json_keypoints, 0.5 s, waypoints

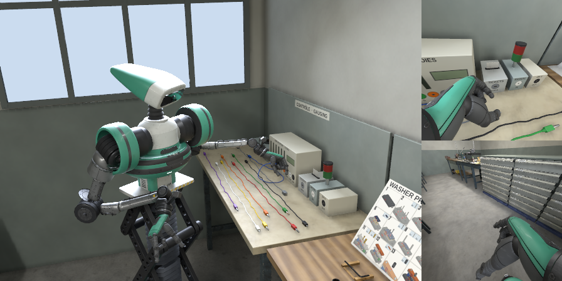R 277 -196 91, 60 0 -80, -1 -100 -1, 72, tips 15 -12 123, 15 106 124, 6 43 74, -10 40 66, -22 39 60. L 232 609 117, 57 -30 -77, -47 -88 0, 17, tips 15 -24 124, 15 -69 125, 7 -43 74, -10 -40 66, -22 -39 60. Base. Camera 1170 -859 850, -67 68 -30, 72 69 -5
{"right": {"points": [205.2, -196.5, 187.2, 277.1, -150.3, 91.2, 276.3, -242.1, 90.3], "thumb": [15.1, -12.3, 123.0], "index": [15.4, 105.5, 123.8], "middle": [6.0, 43.5, 74.3], "ring": [-9.8, 40.2, 66.3], "little": [-21.5, 38.6, 59.9]}, "left": {"points": [164.3, 645.0, 209.1, 223.4, 592.4, 117.1, 240.8, 624.9, 117.0], "thumb": [14.9, -24.5, 124.2], "index": [15.2, -69.4, 125.4], "middle": [6.6, -43.3, 73.8], "ring": [-10.1, -40.2, 65.7], "little": [-21.7, -39.2, 59.7]}, "base": [0.0, 0.0, 0.000]}

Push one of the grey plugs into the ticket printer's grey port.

{"right": {"points": [205.3, -196.4, 187.3, 277.1, -150.3, 91.4, 276.4, -241.8, 90.5], "thumb": [14.9, -12.0, 123.1], "index": [15.6, 105.6, 124.2], "middle": [6.0, 43.5, 74.2], "ring": [-9.8, 40.2, 66.2], "little": [-21.3, 38.6, 59.9]}, "left": {"points": [158.7, 667.0, 142.4, 209.5, 606.1, 50.4, 231.6, 636.0, 50.4], "thumb": [15.1, -24.2, 124.3], "index": [15.1, -69.5, 125.4], "middle": [6.5, -43.3, 73.7], "ring": [-10.2, -40.5, 65.3], "little": [-21.5, -39.3, 59.7]}, "base": [0.1, 0.1, 0.000]}
